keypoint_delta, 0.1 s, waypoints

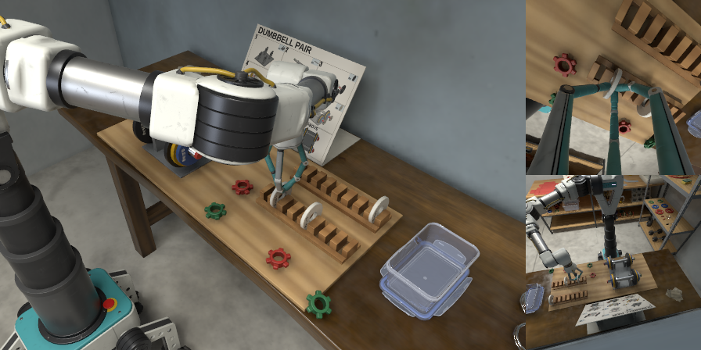R 47 713 763, 0 100 0, 70 0 -71, 5, tips 0 -12 199, 6 6 198, -5 6 197. Base. Camera 797, 0 66 75, 100 0 0

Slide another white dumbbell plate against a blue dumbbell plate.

R500500500504499497497499504t500512496i492490496m507490496 B500500500
